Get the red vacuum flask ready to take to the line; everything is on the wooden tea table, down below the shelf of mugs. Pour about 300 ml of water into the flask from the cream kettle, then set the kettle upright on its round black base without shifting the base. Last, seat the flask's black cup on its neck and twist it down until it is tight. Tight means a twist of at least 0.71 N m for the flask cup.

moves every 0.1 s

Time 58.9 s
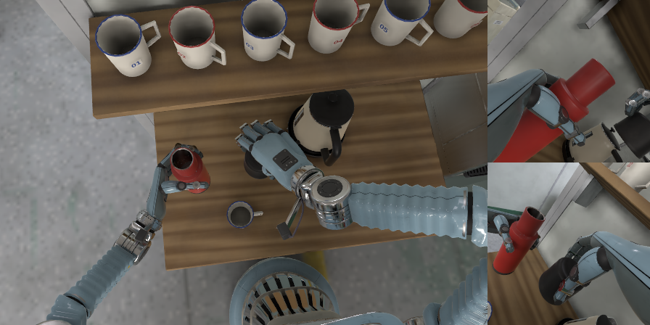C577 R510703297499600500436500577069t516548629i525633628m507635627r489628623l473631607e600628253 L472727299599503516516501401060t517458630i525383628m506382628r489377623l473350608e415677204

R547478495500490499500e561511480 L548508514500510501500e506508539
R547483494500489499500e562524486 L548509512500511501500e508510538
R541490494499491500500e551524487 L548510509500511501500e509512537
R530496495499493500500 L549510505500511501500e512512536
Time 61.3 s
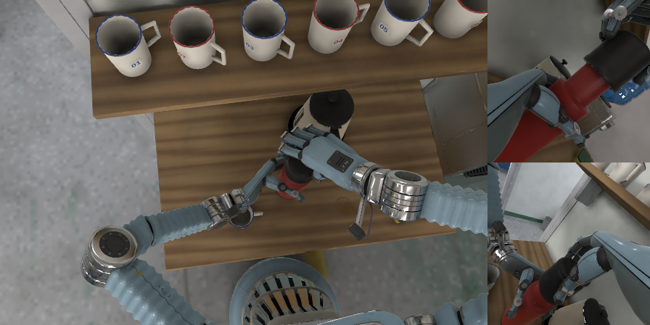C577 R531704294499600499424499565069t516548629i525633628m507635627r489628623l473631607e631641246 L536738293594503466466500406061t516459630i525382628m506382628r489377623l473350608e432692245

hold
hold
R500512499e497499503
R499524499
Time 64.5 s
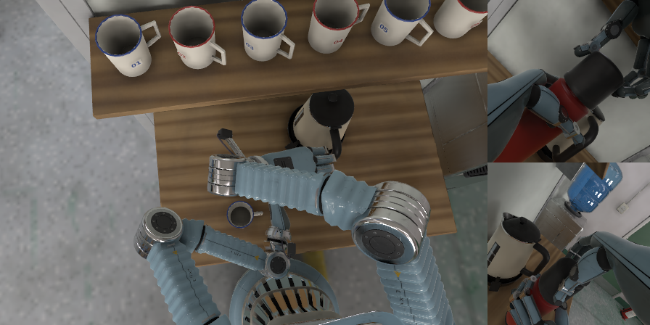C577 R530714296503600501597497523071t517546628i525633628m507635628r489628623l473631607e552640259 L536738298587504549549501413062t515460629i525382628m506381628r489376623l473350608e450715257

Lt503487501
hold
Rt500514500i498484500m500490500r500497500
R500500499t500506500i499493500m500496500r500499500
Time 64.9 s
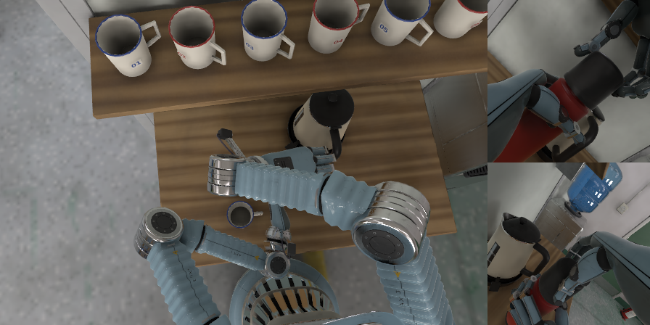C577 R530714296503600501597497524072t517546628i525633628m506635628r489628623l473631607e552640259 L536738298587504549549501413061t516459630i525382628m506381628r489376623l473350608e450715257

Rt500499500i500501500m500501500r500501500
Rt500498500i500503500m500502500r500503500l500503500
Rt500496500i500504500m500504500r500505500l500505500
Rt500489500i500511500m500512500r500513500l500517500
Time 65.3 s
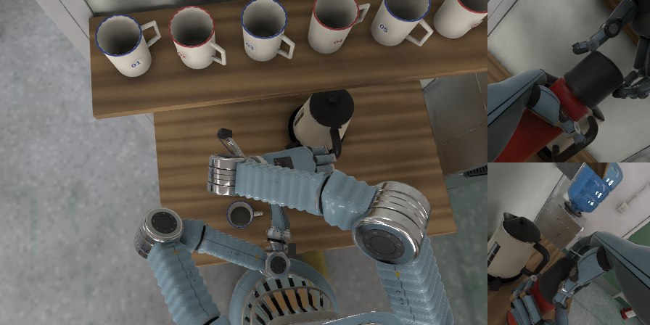C577 R530714296503600500597497523078t517542628i525636628m507638628r489632623l473634607e552640259 L536738298587504549549501413061t517459630i525382628m506381628r489376623l473350608e450715257

Rt499484499i500513499m500513499r500514499l500518499
Rt499486496i500509499m500507499r500512499l499514497
Rt500494498i500503500r500507500l500502500
Rt500501499m500499500l500500501
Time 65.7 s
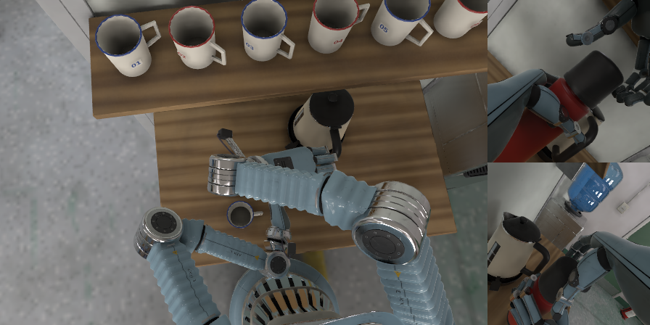C577 R530714296503600500597497523105t516527626i525648627m507648627r489648622l472652605e552640259 L536738298587504549549500413061t517459630i525382628m506381628r489377623l473350608e450715257

hold
hold
hold
R500500499500488501500 L500498499500505501500
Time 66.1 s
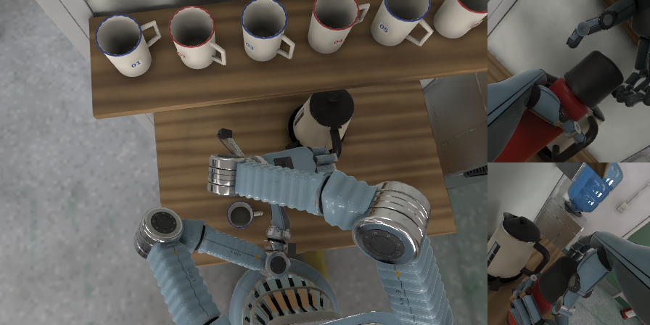C577 R530715296502600500597498526102t516530626i525648628m507648627r489649623l472652606e552640259 L536738298587504548548500412061t517459630i525382628m506381628r489377623l473350608e450715257

R500500498499471501500 L500498499500512501500
R500499496499461501500 L500498498500515500500t500488500
R500499497500459501500 L500499498500516500500
R500499498500460501500e537481492 L500498499500516500500
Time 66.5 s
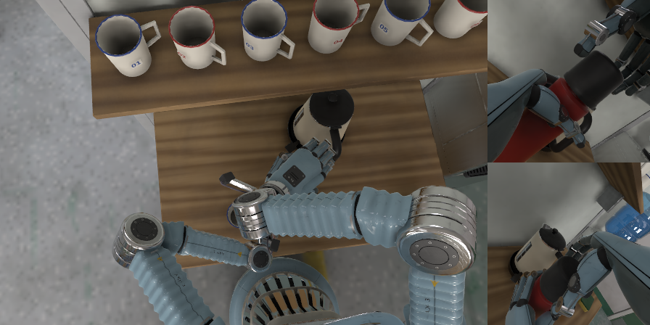C577 R529715295501600500566499575102t516530626i525648628m507648627r489649623l472652606e564631256 L537738297596503527527501404063t517461629i525381628m506381628r489376623l473350608e442707253

R501499498500460500500 L499498498500516501500
R501499497500460500500 L499498498500516501500
R501499498500461501500 L499498499499516501500
R502499499500461501500e562503499 L499498499499516501500
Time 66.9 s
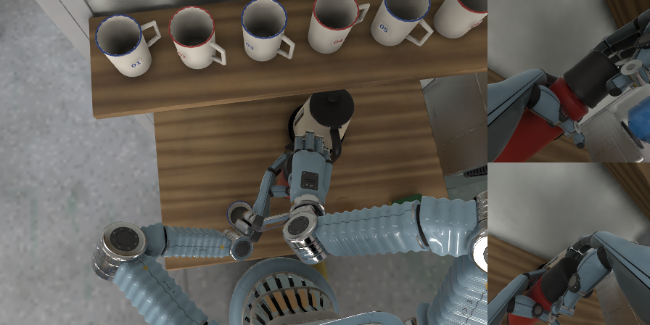C577 R529715295500600501509499600102t516530626i525648628m507648627r489649623l472652606e585627255 L537737295600503502502500400063t517461629i525381628m506381628r489376623l473350608e434698248

R503499498499460501500 L499499499500516501500e493486492
R503499498499460501500 L499499499500516500500
R503500500500461501500 L499498500500516500500
R503501501500462501500e556524489 L499499500500515501500
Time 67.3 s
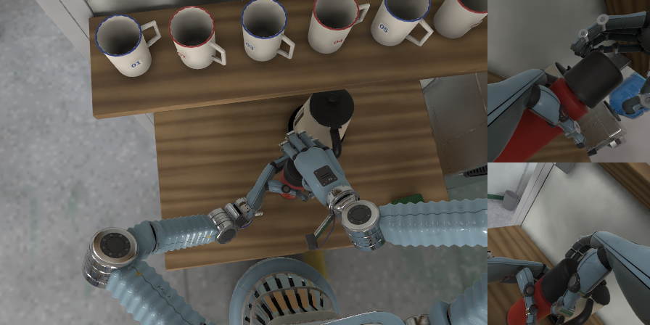C577 R530715294500600500456500590102t516530626i525648628m507648627r489649623l472652606e615635253 L537737293598503480480501402063t517461629i525381628m506381628r489376623l473350608e431694245

R502500500499463501500 L498499500501514501500
R502498501499472501500 L498499499500511501500
R502497503500488502500 L499498500500505501500
R501498502500498501500
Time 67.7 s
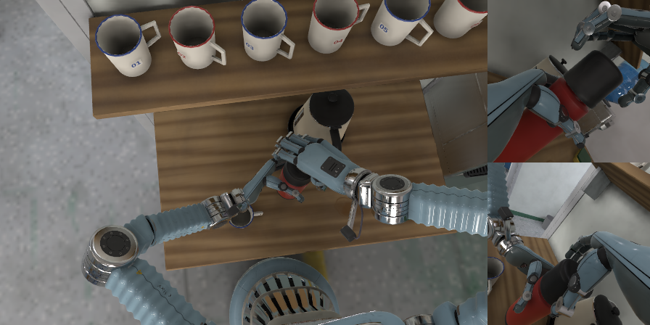C577 R530714294499600500424499564102t516530626i525648628m507648627r489649623l472652606e626640249 L536738293594503465465500406063t517461629i525381628m506381628r489376623l473350608e432691246

hold
L500498499
R500500500
hold
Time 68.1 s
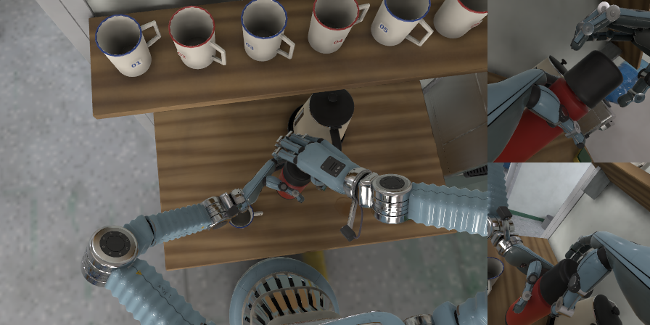C577 R530714294499600499424499565102t516530626i525648628m507648627r489649623l472652606e626640249 L536738293594503465465500406063t517461629i525381628m506381628r489376623l473350608e432691246

hold
hold
hold
Lt499486501r500504499
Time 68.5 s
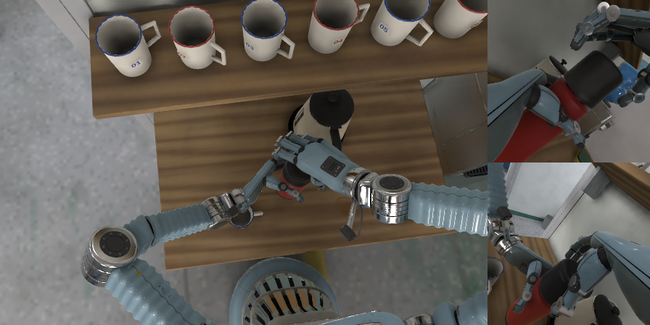C577 R530714294499600499424499565102t516530626i525648628m507648627r489649623l472652606e626640249 L536738293594503465465500406063t517461629i525381628m506381628r489376623l473350608e432691246

L501498500
hold
hold
hold
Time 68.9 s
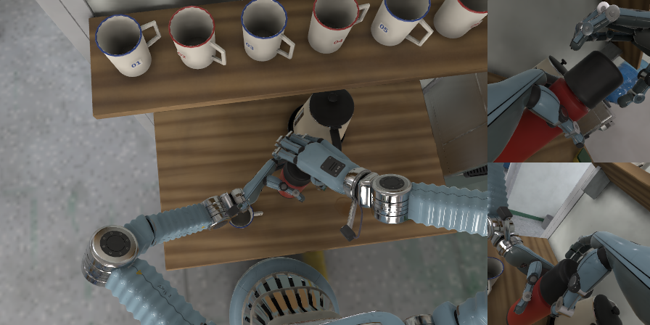C577 R530714294499600499424499565102t516530626i525648628m507648627r489649623l472652606e626640249 L536737293594503465465500406062t515460629i525381628m506381628r489376623l473350608e432691246

Rt500502503i500496500m500495500r500495500l500495500
Rt500505501
Rt500506500i500496500m500495500r500495500l500496499
Ri500496500m500495501r500495500l500496499
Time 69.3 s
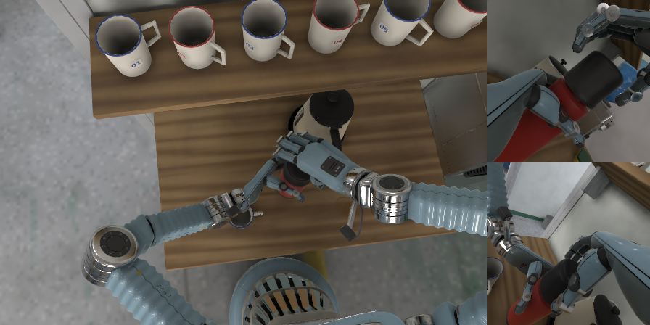C577 R530714294499600499424499565093t516534628i525644628m507643627r489644623l472646606e626640249 L536737293594503465465500406062t515460629i525381628m506381628r489376623l473350608e432691246

Ri500495500m500495500r500495500l500495500
Rt500502498i500495500m500495500r500495500l500495500
Rt500504499i500495500m500495500r500495500l500495500
Ri500495500m500495500r500495500l500496500
